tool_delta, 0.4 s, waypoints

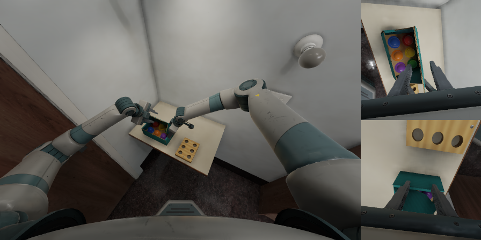R -63 736 486, -28 95 15, -48 0 -88, 59. L -172 589 513, 27 83 49, 39 -56 73, 50. Base. Head 0 50. Camera 827, 0 77 64, 100 0 0

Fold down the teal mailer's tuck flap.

R505499507500502500501 L501500503500500500500 B500500500
